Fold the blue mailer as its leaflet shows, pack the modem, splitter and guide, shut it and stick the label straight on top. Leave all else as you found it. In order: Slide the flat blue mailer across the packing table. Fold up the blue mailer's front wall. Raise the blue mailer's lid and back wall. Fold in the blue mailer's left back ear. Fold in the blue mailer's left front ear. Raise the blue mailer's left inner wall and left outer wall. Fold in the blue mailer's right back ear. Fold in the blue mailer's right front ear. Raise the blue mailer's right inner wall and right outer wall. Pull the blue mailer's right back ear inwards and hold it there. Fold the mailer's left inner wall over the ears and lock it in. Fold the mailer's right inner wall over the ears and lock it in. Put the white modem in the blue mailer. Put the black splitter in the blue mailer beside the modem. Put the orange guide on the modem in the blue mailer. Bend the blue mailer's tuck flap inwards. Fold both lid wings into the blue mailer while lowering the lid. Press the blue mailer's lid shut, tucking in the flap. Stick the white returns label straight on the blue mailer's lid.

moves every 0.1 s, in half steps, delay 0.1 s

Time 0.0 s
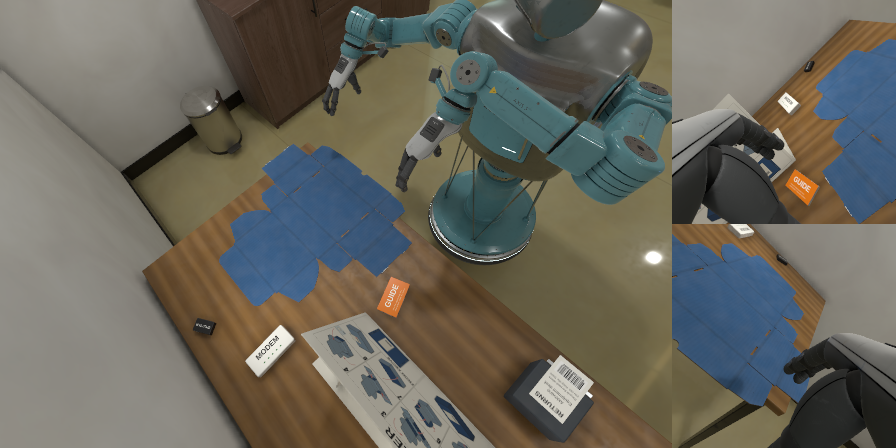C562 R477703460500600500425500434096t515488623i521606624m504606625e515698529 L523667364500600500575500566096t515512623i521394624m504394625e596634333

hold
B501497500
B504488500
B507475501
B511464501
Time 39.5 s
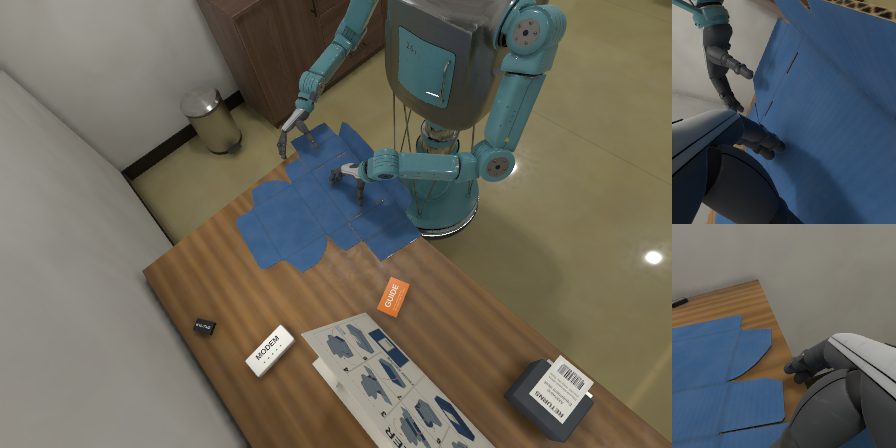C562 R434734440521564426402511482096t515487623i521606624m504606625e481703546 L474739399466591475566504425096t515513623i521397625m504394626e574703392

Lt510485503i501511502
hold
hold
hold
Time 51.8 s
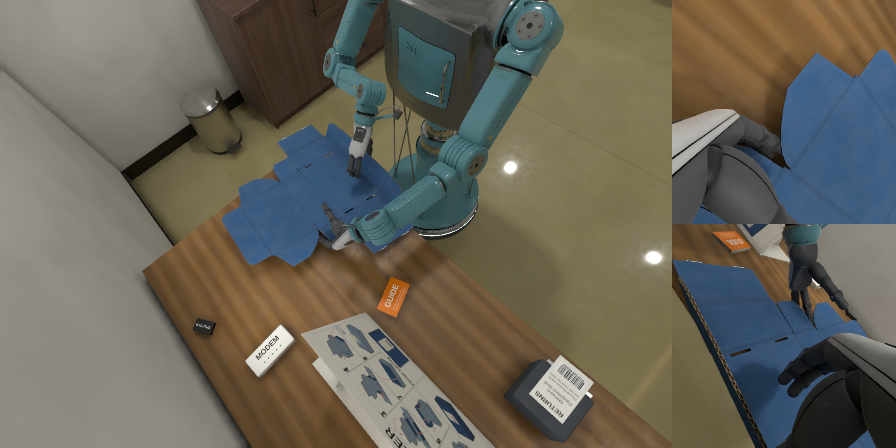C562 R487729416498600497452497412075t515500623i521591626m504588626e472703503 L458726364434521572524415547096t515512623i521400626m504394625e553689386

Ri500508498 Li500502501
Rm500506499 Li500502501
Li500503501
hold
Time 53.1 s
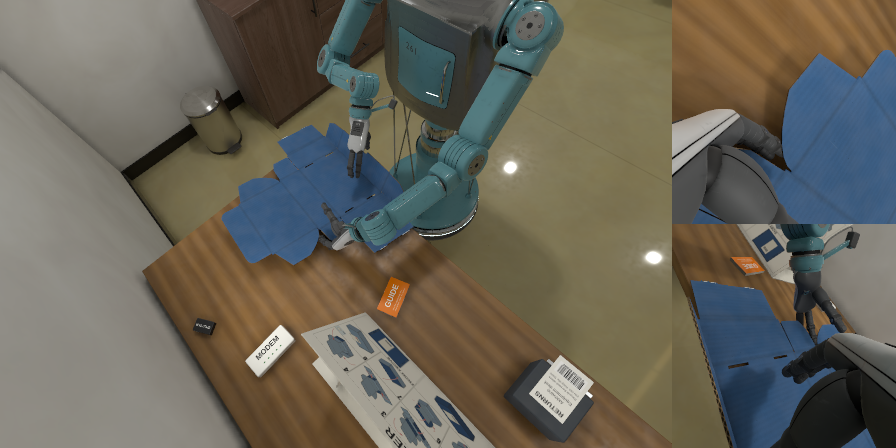C562 R487721415498600495469495405096t515488623i521601626m504606625e467700503 L458726364434521572524415547096t515512623i521404626m504394625e553689386

R486470494497464505500
R483482492496464507500 Li500500499
R479494493497464511500 Li500500499
R477500492495464514500 Li500501500
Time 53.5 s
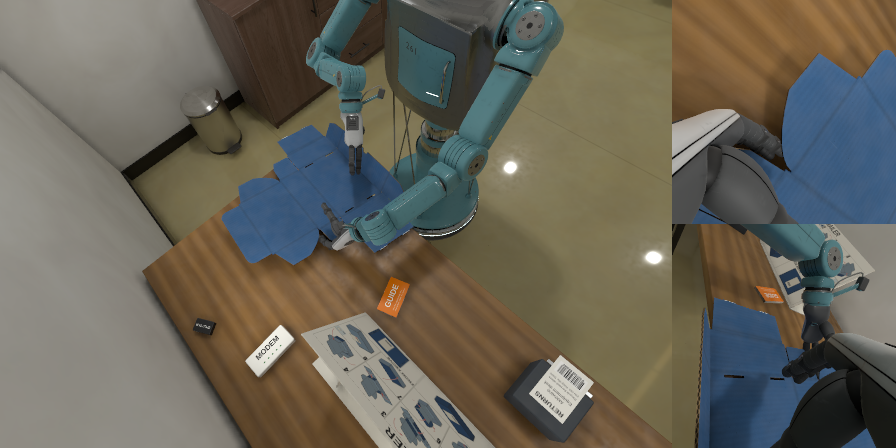C562 R484715414494599492497491400096t515488623i521601626m504606625e459694504 L458726364434521572524415547096t515512623i521404626m504394625e553689386

R476502490495464514500 Li500500501
R476504490497466513500 Li500501501
R476504490497466513500 Li500502501
R473508491495466514500
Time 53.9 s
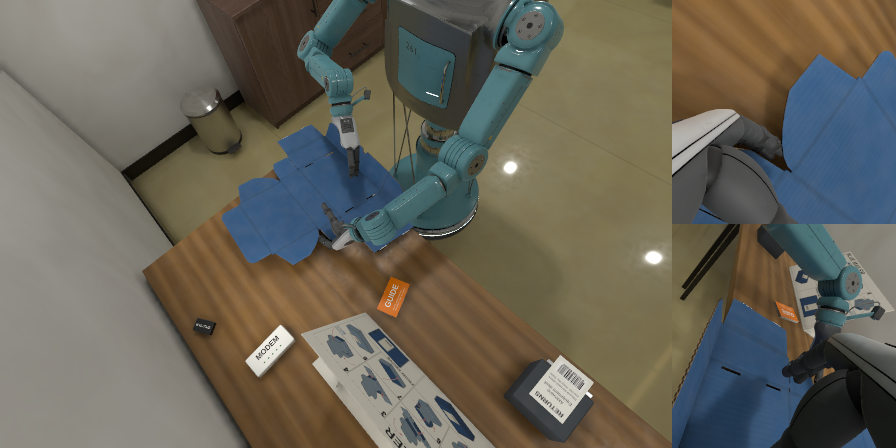C562 R479716411487598487524490403096t515488623i521601626m504606625e454689506 L458726364434521572524415547096t515512623i521403626m504394625e553689386

R473514491494466514500
R473526491495468518500 Li500501500
R472540489495468520500 Li500500499
R468552488494470522500 Li500499499
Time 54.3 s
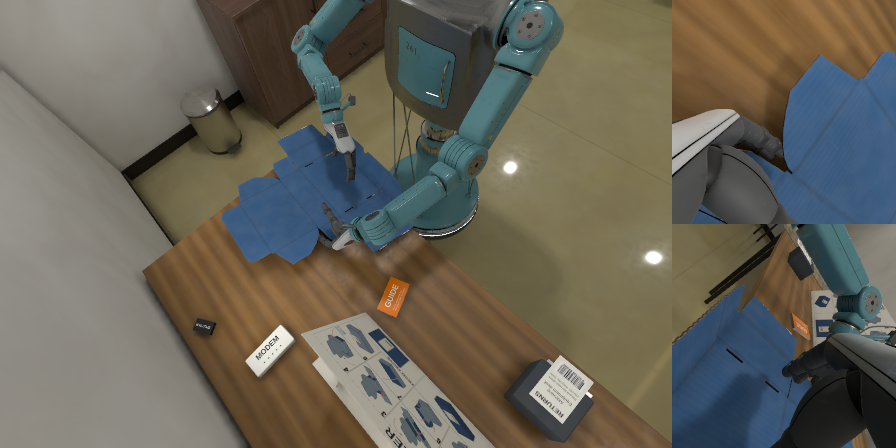C562 R472720409479596479548491413096t515488623i521601626m504606625e450685507 L458726364434521572524415547096t515512623i521405627m504394625e553689386

R466560489492472523500 Li500498500
R475544492494480516500 Li500501501
R491520496 Li500501500
R500504500499498502500
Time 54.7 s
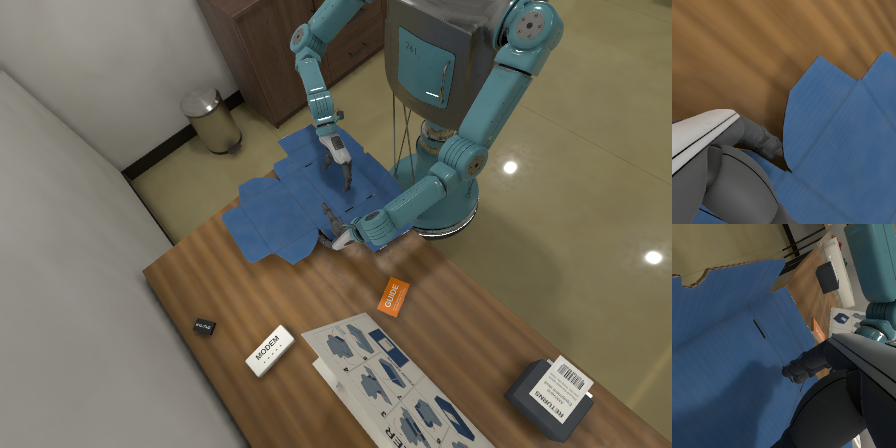C562 R466730407471591471563495422096t515488623i521601626m504606625e449684508 L457726364434521572524415547096t515512623i520403627m504394625e553689386

R502500501 Li501499500
Li501500500
R500506500 Li501500500
R500520500
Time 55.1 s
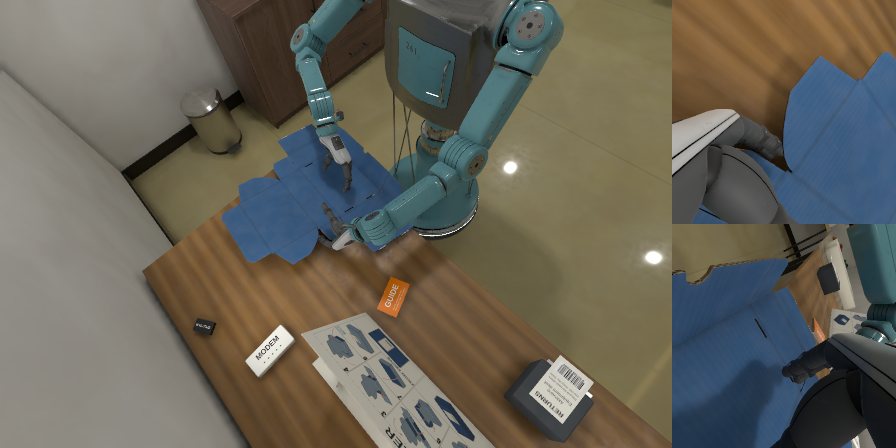C562 R466730407471591471563495423096t515488623i521601626m504606625e449684508 L458726364434521572524415547096t515512623i521403626m504394625e553689386

R500532500
R500536500 Li500501500
R500536500
R500538500 Li499502501
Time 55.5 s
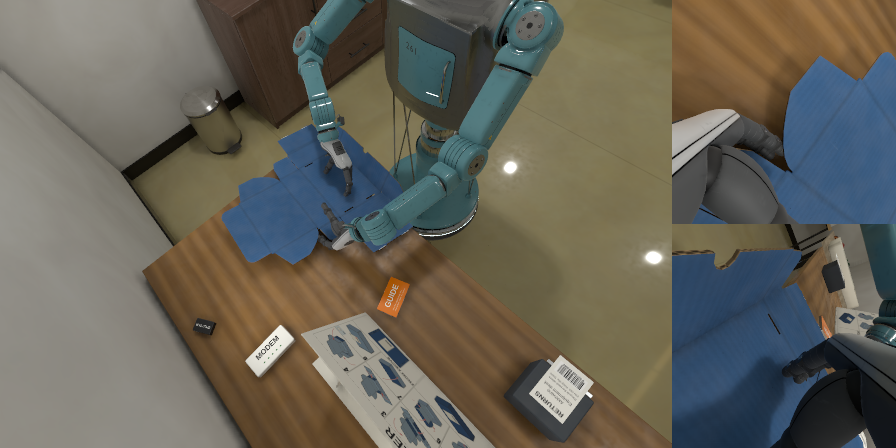C562 R466736407471591471563495423096t515488623i521601626m504606625e451686508 L458726364434521572524415547096t515512623i521403626m504394625e553689386

R500534500 Li499503501
R499524502502500499500 Li500503501
R497518503t503503501i501506498
Rt504503501i501506498
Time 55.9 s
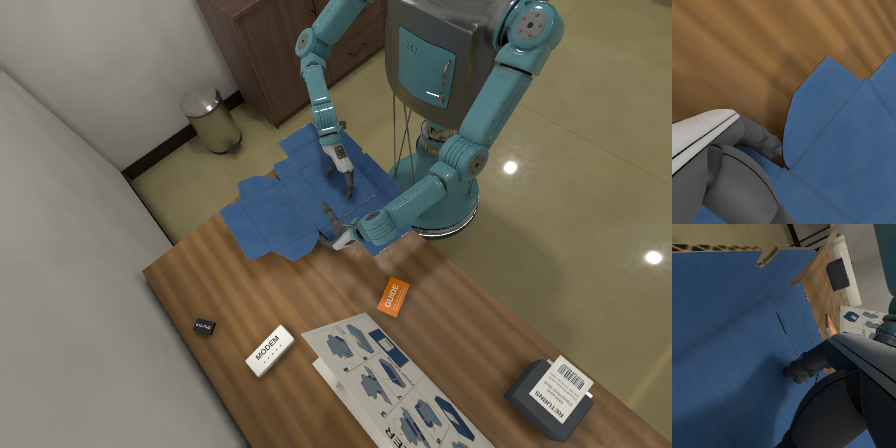C562 R467740406470591471563496422096t512485622i520602625m504606625e452688507 L458726364434521572524415547096t515512623i520400626m504394626e553689386

Rt505504502i502507498 Li501505501
Ri502506498
Rt506505502
Rt506506502
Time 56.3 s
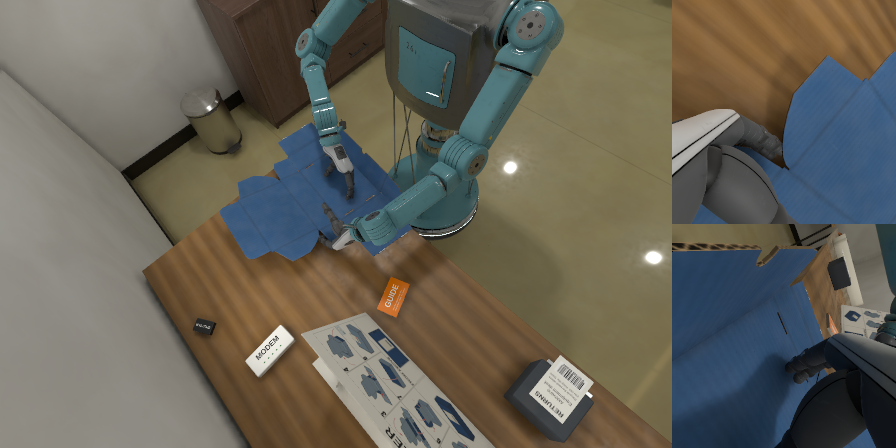C562 R467740406470591472563497422096t512485622i521608623m504606625e452688507 L458726364434521572524415547096t515512623i520401626m504394626e553689386

Rt507506502i501500500
Li502505501
Rt507507502i501499500
Rt508507503i500498501
Rt508508503 Li501505501
Ri500497501 Li501506501
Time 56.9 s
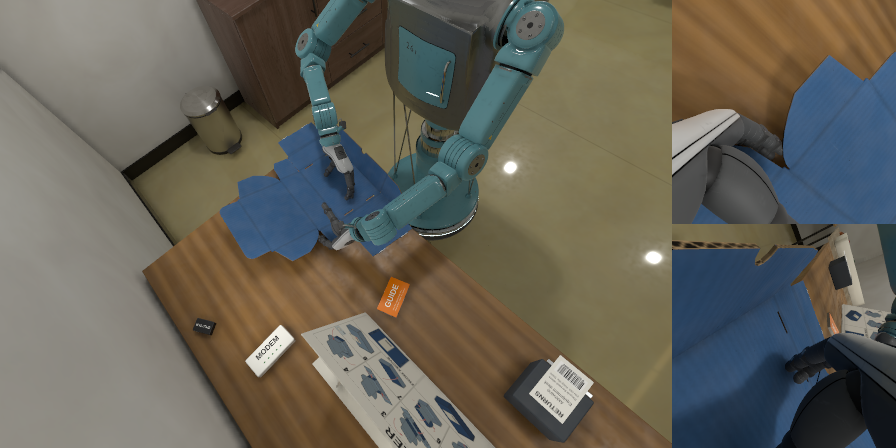C562 R467740406469591472563497422096t513486622i521609623m504606625e452687507 L458726364434521572524415547096t515512623i521401626m504394626e553689386

Rt509508502
Ri500497501
Rt509509503i500496502 Li501506502
Rt509510503 Li500507502
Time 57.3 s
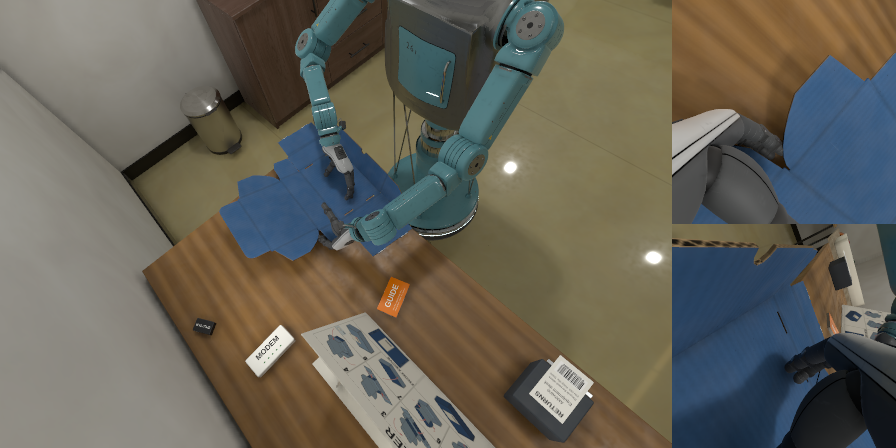C562 R466740406469591472563497422096t514486622i521608623m504606625e452687507 L458726364434521572524415547096t515512623i521402626m504394626e553689386

Li500507501
Rt510511503i501497501 Li500506501
hold
Rt510510502 Li501504501
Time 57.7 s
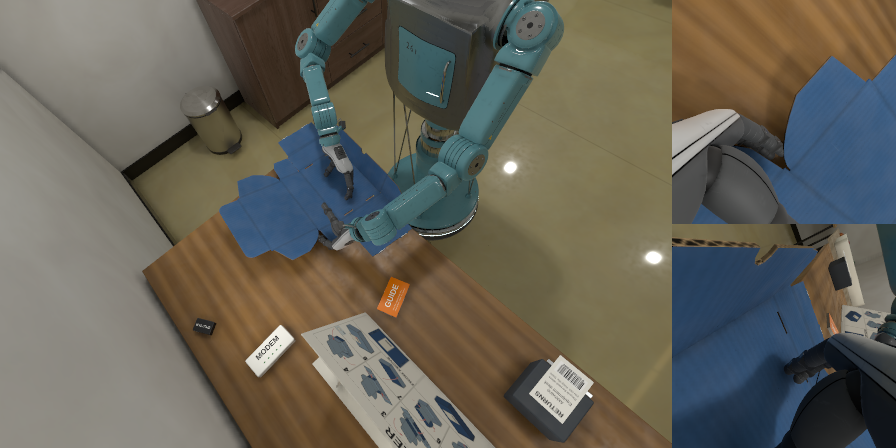C562 R466740406469591472563497423096t514486622i521605624m504606625e452687507 L458726364434521572524415547096t515512623i521403626m504394626e553689386

Rt510509502
Rt509508502
Li501505501
Rt509505501
Ri500501500
Li501504501
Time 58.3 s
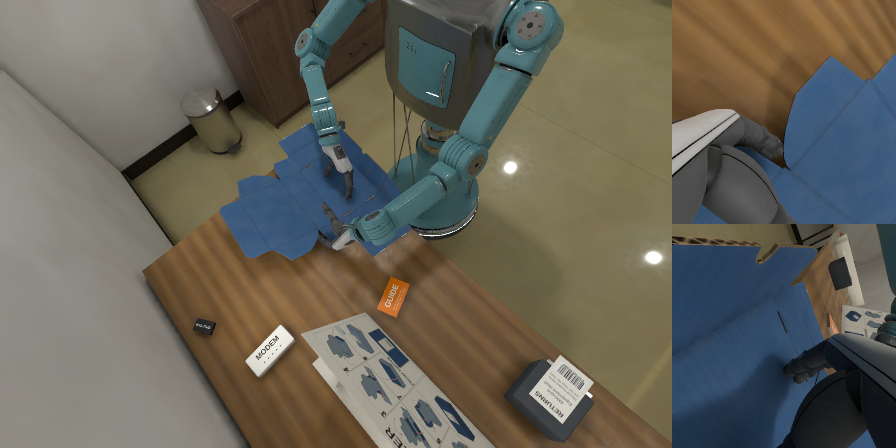C562 R466740406469591472563497423096t515486622i521604625m504606625e452687507 L458726364434521572524415547096t515512623i521402626m504394626e553689386

hold
Rt510505501
Li500504501
hold
hold
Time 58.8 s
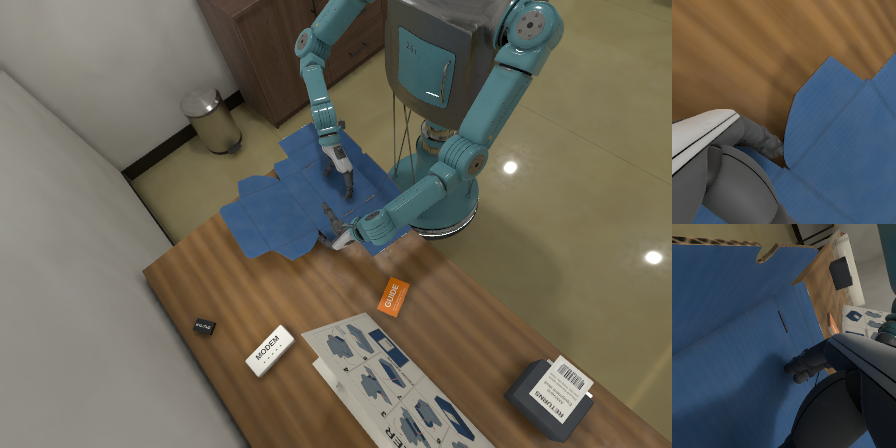C562 R466740406469591472563498423096t515487622i521606624m504606625e452687507 L458726364434521572524415547096t515512623i521401626m504394626e553689386

Rt511504500
Rt510505500
Ri501499500 Li501504501
Rt506505501 Li501503500
hold
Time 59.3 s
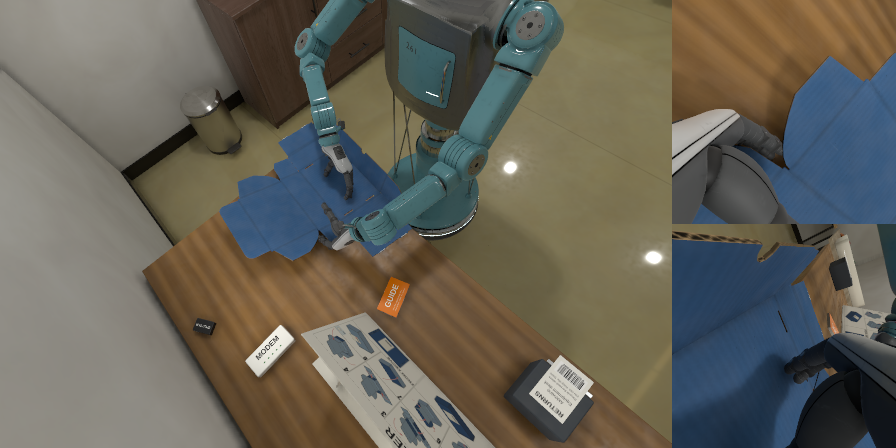C562 R466740406469591471564497423096t515487621i521606624m504606625e452687507 L458726364434521572524415547096t515512623i520401626m504394626e553689386

Rt502506501
Rt505505501
Li501505502
Rt505505502 Li501506502
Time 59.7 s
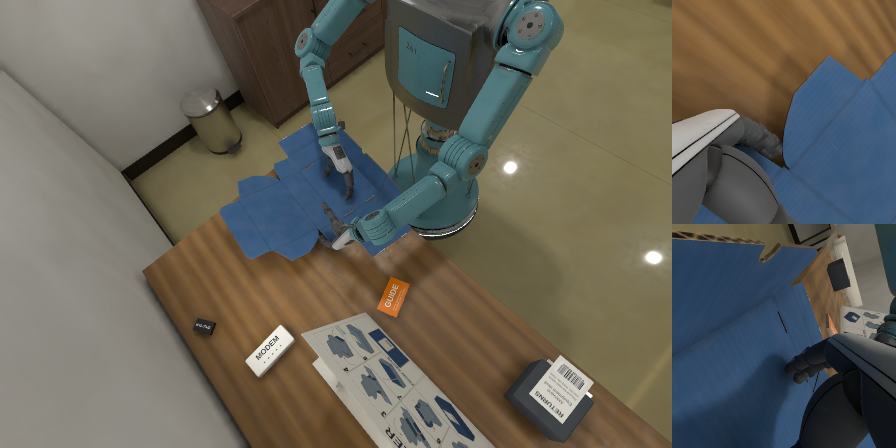C562 R466740406470591471563496423096t513487621i520606624m504606625e452687507 L458726364434521572524415547096t515512623i521400625m504394626e553689386

Ri502499500
Ri502498500
Rt506505502i502497501
Ri502495502 Li501505501
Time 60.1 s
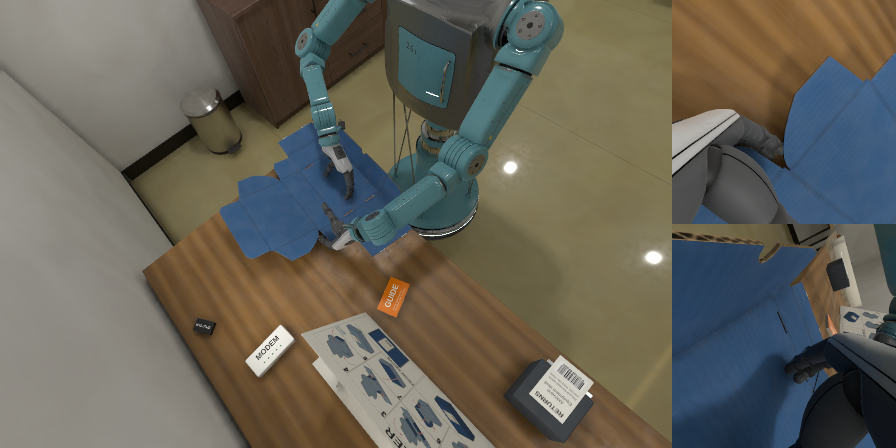C562 R466740406470591471563496423096t513487621i520606623m504606625e452687507 L458726364434521572524415547096t515512623i521401626m504394626e553689386

Rt502506502i502492503
Ri502492502
Rt506506502i502490503 Li501504501
Rt506506502i502490503
Rt505506502i502489503
Rt507506502i502488503
Rt506506502i502487503
Rt504507502
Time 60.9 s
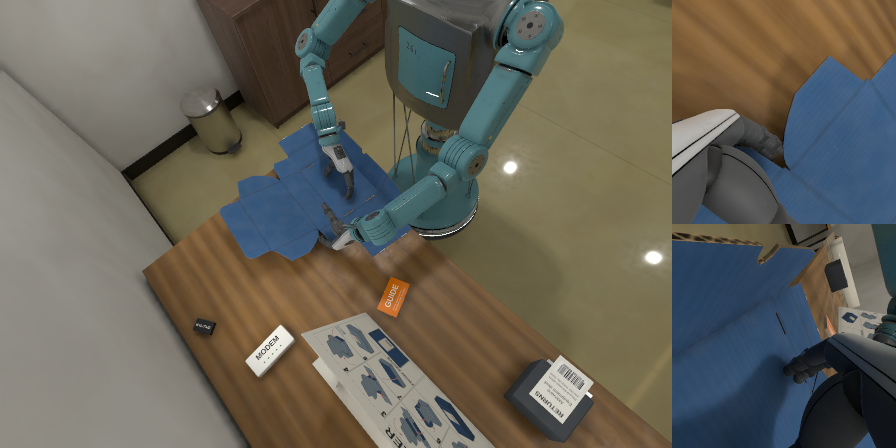C562 R467740406471591470563495423096t513486621i521603625m504606625e452687508 L458726364434521572524415547096t515512623i521401626m504394626e553689386

Rt506507502i502487503
Rt502507502
Rt506506502 Li501504501
Rt502506502
Rt506506502
Rt502506502
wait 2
Rt502506502 L486498495500512500500
Rt506506502 L476496494500522500500
Rt502506502 L469492509499520502500
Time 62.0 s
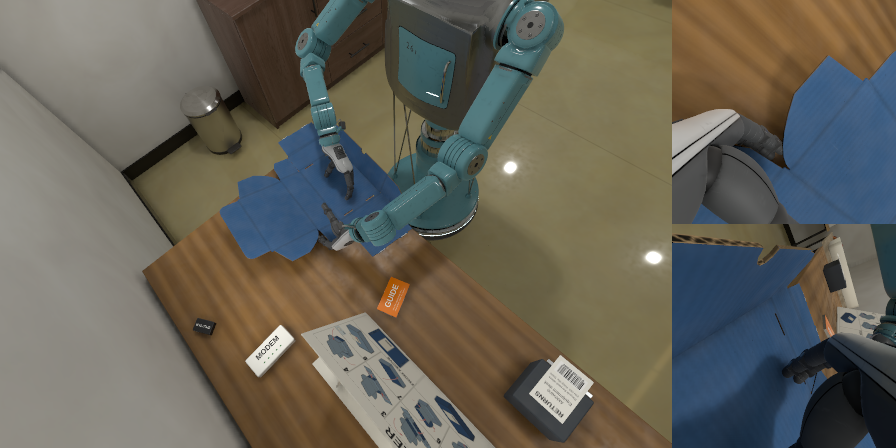C562 R467740406471591469563494423096t513487621i520600626m504606625e452688508 L457726363436521574525415546096t515512623i521400626m504394626e551687385

L470492527499510502500i501503501
Rt504506502i504492501 L479490535497504505500
Ri504495501 L487488537497504511500
Rt505504501i504497500 L505482532495504520500i501506501
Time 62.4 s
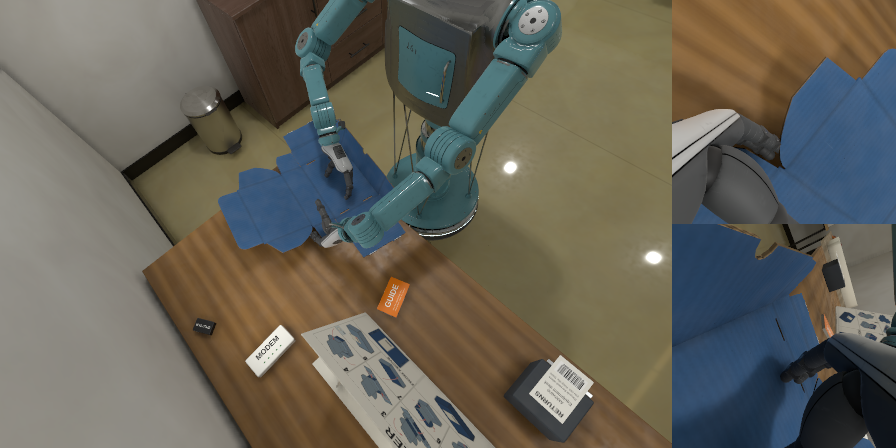C562 R466739406471591469563494423096t515488621i520594627m504606625e452687508 L452724367443521580531416544096t515512623i521398625m504394626e544680384

Ri504498500 L520474528491506529500
Rt502505501i504499500 L532472524489508534500e568564521
Rt501505502 L534476526485508535500i501510502e572552511
Rt500506502i504499501 L533482528482508534500i501511503e572542505
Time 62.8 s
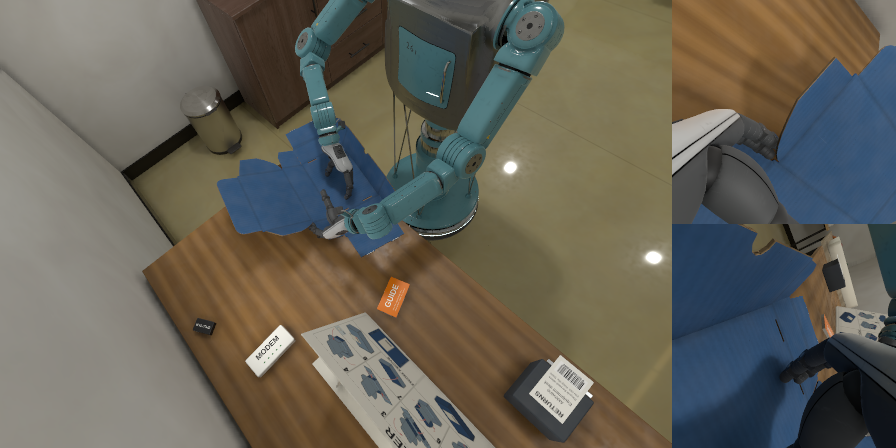C562 R466739406471591470563494423096t517487621i520594626m504606625e452687508 L455720372442516580546426549096t515512623i521395624m504393625e554692389

Rt498506502 L533486530480508533500i501511503e567534509
Rt502505501 L533490530480508533500i500513503e557534518
Rt502505502i504500500 L532494533480508533500i500514503
Rt502505501 L531500531480510533500
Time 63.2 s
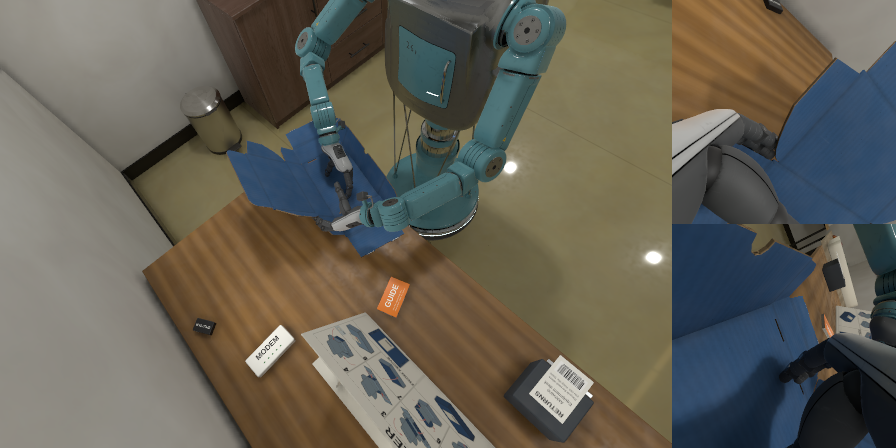C562 R466739406471591470563494422096t516488621i521593627m504606625e452687508 L463716376442516580563447557096t515512623i521397625m504393625e568700390

Rt501505501i504502499 L534502532480510533500
Rt503504501 L538504531480508533500
Rt502504501i504500500 L543506534481508530500
Ri504499501 L552506539486506523500
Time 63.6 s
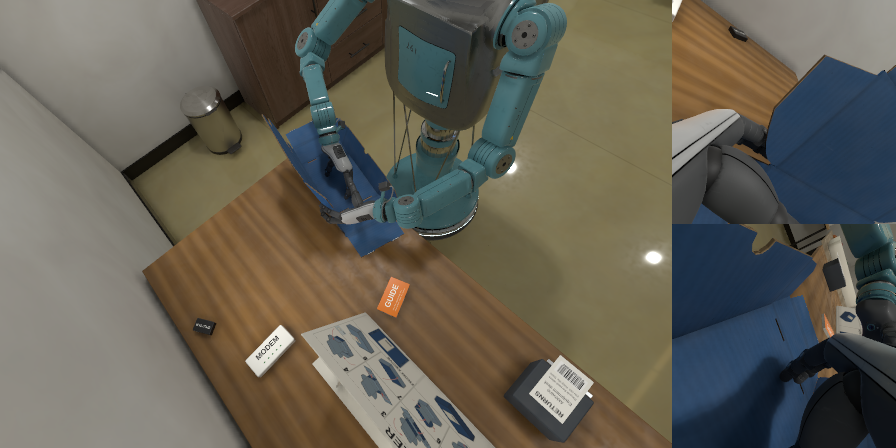C562 R466739406471591470563494422096t517488621i521595626m504606625e452687508 L470716381442515580575473560096t515512623i521404626m504394625e577706397

Rt501504501 L560508546493504512500
Rt498505502 L561514548497504505500
Rt503504502i504501500 L557522542
Rt503504501i504502499 L547526537i499506501
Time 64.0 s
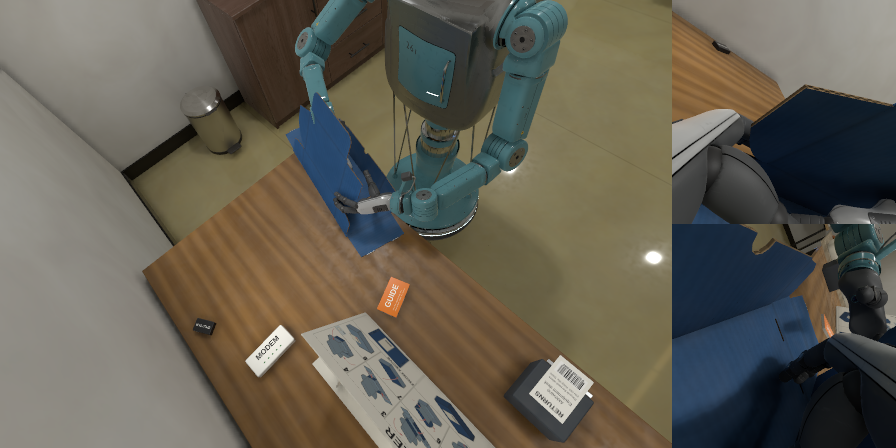C562 R467739406472591469563494423096t516488621i521594627m504606625e452687508 L481717389442515580579486560096t515512623i522404626m504393625e588710405

L536528532
Rt504503501i501500500 L498510507i497511502
Rt506503501i500496501 L457488479505504495500m498505501
Rt506503501i499494502 L428482456506502492500i496510502m498505501
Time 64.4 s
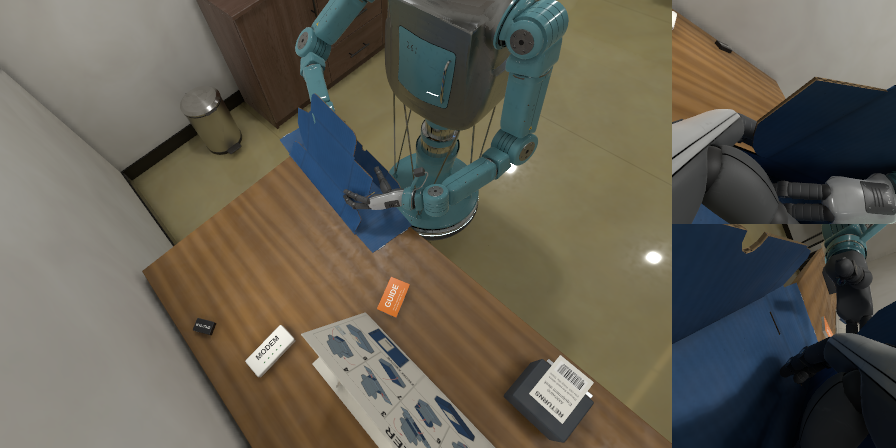C562 R467739407471590469564493423096t513489621i524599625m504606625e452688508 L487720393441514580579488560096t515512623i523400626m505390625e594711409

Rt501504501 L416492444506500492500
Rt504503501i499495501 L416512442506500490500m501500500e417466440
Rt506503501 L420530443507498488500i499500500m501499500e416458442
Rt506503501i500495501 L436548441507496488500i500499500
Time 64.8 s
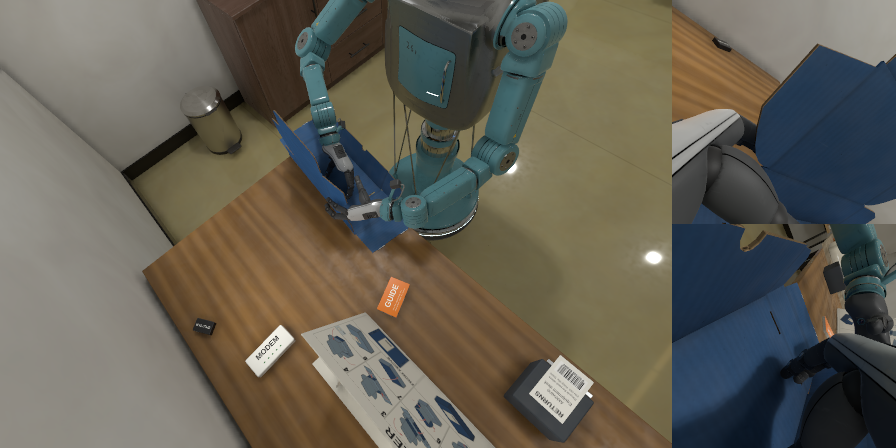C562 R467739406472591469564494423096t513489622i522599626m504606625e452687508 L471718383443514581579481559096t515512623i520409627m504395626e577706398

L455558444504498491500i501489498
L492542442495498491500i502487497
Rt504503501 L528516436487496489500i501489497
Rt503503501i500494501 L547502437475494486500
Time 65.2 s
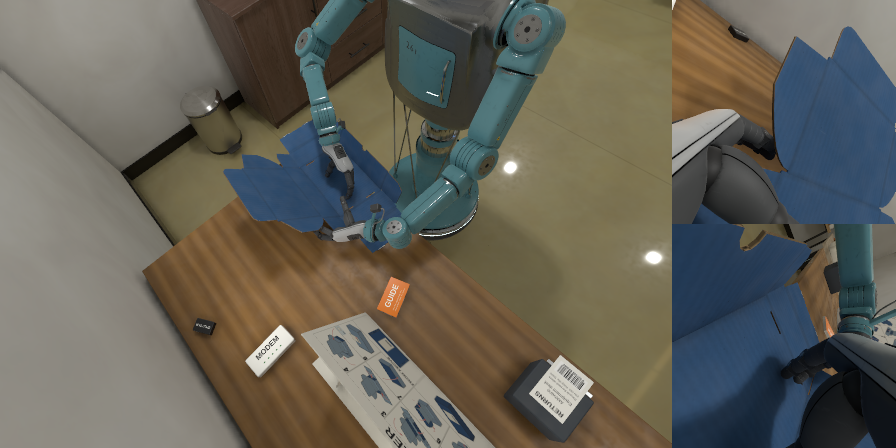C562 R467739406472591470564494423096t514489622i521599626m504606625e452687508 L462727371443516581577475559096t515512623i520400626m504394626e562697390

Rt505503501 L548496447469492484500
Rt505503501 L544496455467492484500
L541498460469492484500
L535506476470488481500
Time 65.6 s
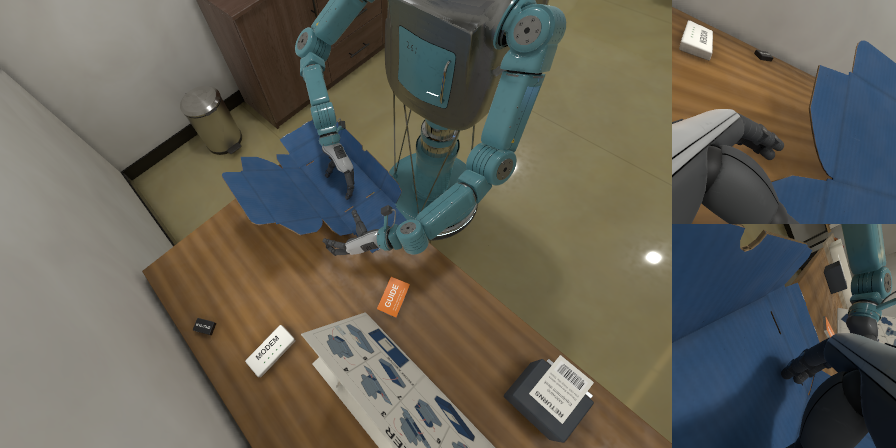C562 R467739406472591470564494423096t514489622i521599626m504606625e452687508 L472728359442538572571480568096t515512623i521395624m504394626e573698385

Rt501504501 L528514496472484483500
Rt505503501i501493501 L520526521475478484500
Rt504503501 L513530538477476486500
Rt506503501 L505522532487482489500
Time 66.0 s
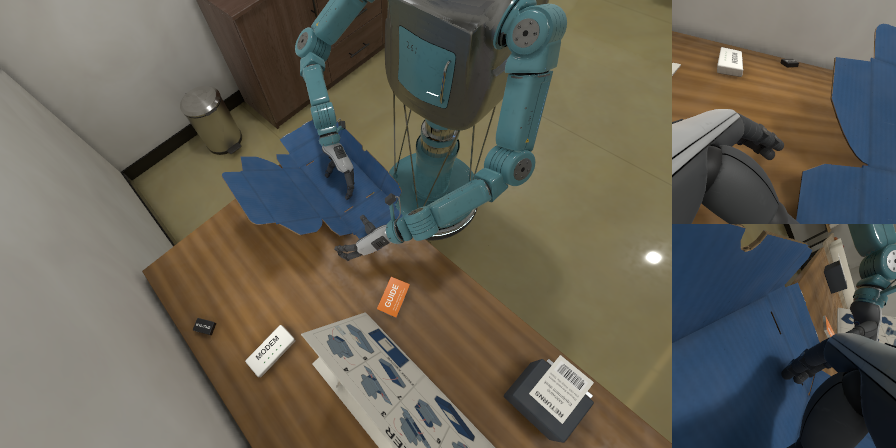C562 R467740406472591470564494423096t513489621i520599626m504606625e452687508 L478731357441559555560487579096t515512623i521395624m504394626e585700386

Rt504504501i501492502 L501508512495492495500
Rt506503501i501491502
Rt504504501 L499504498500500500500
Rt506503501
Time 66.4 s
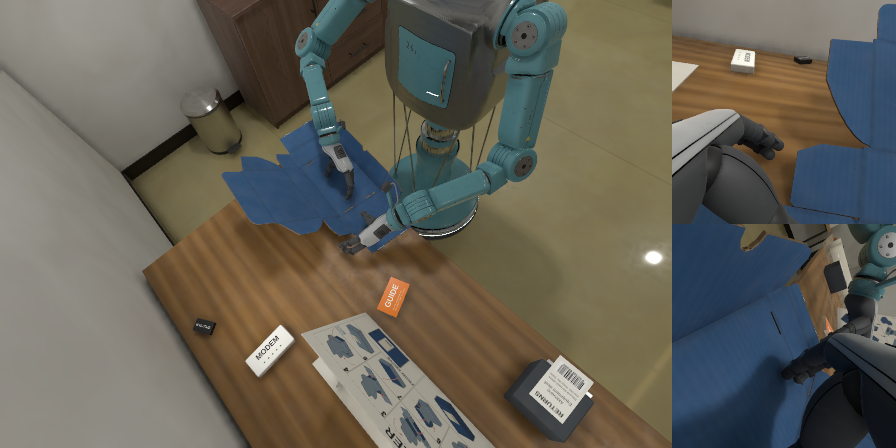C562 R467740406472591470564494423096t514489621i520598626m504606625e452687508 L479734361439565546553490584096t515512623i521395624m504394626e587703391

Rt504504501
hold
Rt505504501i502492501
hold
Rt504504501
Rt503504502i502491502
Rt505504501
Rt505504502
Rt501504501i502492501
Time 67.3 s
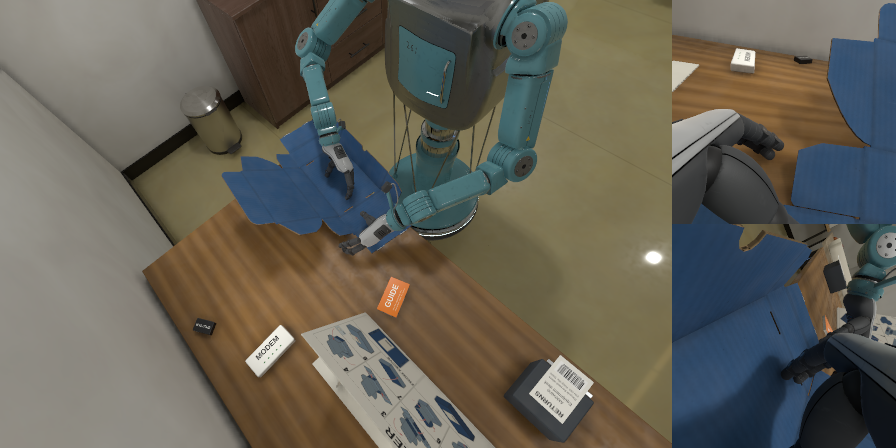C562 R467739406471591469563494423096t514488621i521598626m504606625e452687508 L479734361439565546553490584096t515512623i521395624m504394626e587704391

Rt504504501
Rt506504501
Rt505504501i502492502
Rt503504501i501491502
Rt505504501i501492502
hold
Rt501504501
